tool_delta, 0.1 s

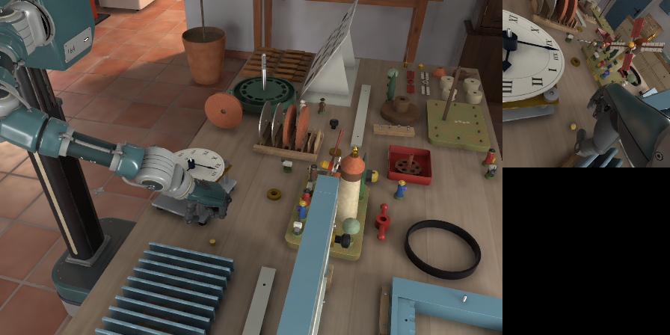R -114 740 748, -1 100 0, 91 0 42, 27, tips 16 15 109, 17 70 108, 6 44 74, -10 40 66, -21 39 60. Base. Camera 1622, -1 62 79, 100 2 0

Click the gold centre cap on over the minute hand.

R479499532500499515490t501509497i501497500m500499501r500500499l499500499 B500500500
